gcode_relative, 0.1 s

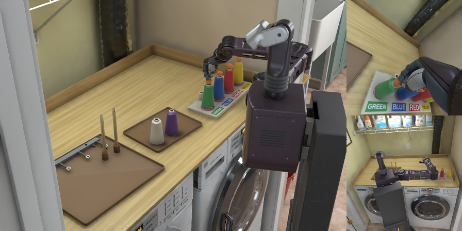R 293 -553 163, 2 -2 -100, 69 -72 2, 0, tips 13 38 102, 19 44 104, 5 44 103, -8 34 54, -18 33 48. Base. Camera 107 1213 1054, 16 -84 -52, -98 -19 0

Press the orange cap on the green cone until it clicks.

G91 G1 X-0.5 Y0.1 Z-1.5 A0.0 B0.0 C0.0 S7.8
M100 (thumb) -1.1 -2.5 0.5
M100 (index) 0.2 1.6 0.3
